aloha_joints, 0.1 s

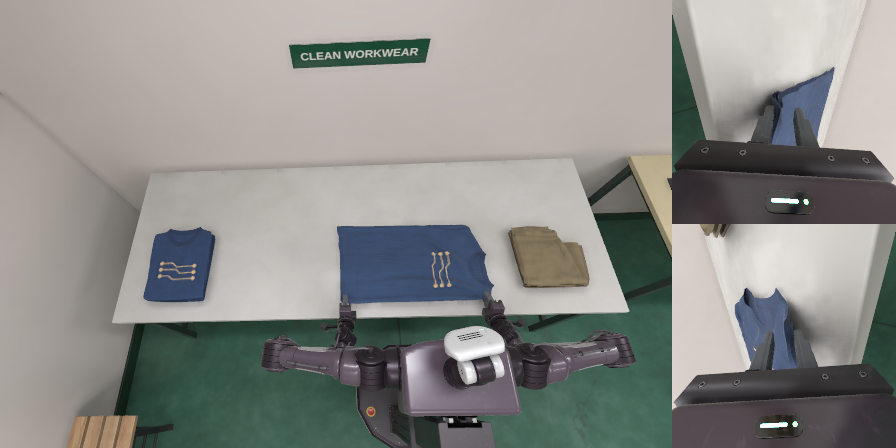R joints 42 78 -123 122 59 -31 -30, 373 -306 34, 84 0 -54, -54 0 -84, 26. L joints 40 77 -121 122 60 -32 -32, 373 300 33, 84 0 -55, 55 0 84, 26. Torso joints 758. Base. Camera 3 279 1554, 44 3 -90, -1 -100 -4
[0.694, 1.336, -2.111, 2.127, 1.042, -0.558, -0.561, 0.23, 0.731, 1.359, -2.147, 2.126, 1.024, -0.536, -0.531, 0.23, 0.758, 0.000, 0.000, 0.000]

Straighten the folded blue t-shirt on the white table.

[0.681, 1.338, -2.117, 2.134, 1.064, -0.550, -0.577, 0.23, 0.718, 1.362, -2.153, 2.133, 1.046, -0.528, -0.545, 0.23, 0.758, 0.000, 0.000, 0.000]
